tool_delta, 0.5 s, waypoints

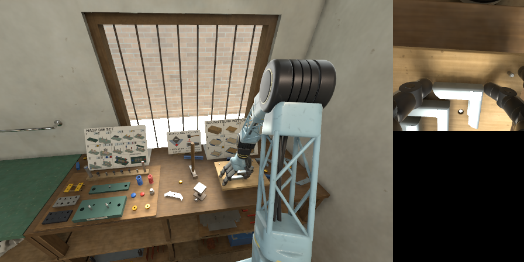R 252 745 614, 0 100 -1, -99 0 -13, 76, tips 0 -51 176, 30 94 176, 0 48 178, -30 96 176. Base. Head -12 33. Camera 837, 0 55 83, 100 0 0

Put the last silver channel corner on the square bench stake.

R500500489500500500519t500488501i500517491m500506500r500517490 B500500500
